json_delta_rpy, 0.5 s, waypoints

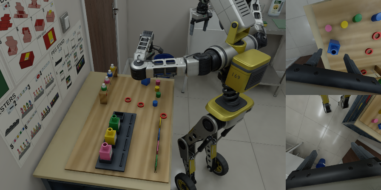R 389 -109 295, 0 0 -100, 0 100 0, 110. L 416 277 134, 0 0 -100, -39 92 0, 70. Base. Camera -541 986 899, 62 -45 -64, -57 -82 2

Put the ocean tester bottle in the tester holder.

{"right": {"position": {"x": 0.0, "y": 0.0, "z": -0.1}}, "left": {"position": {"x": -0.7, "y": 1.8, "z": -66.8}, "rotation": {"roll": 0.0, "pitch": 0.0, "yaw": -1.4}}}
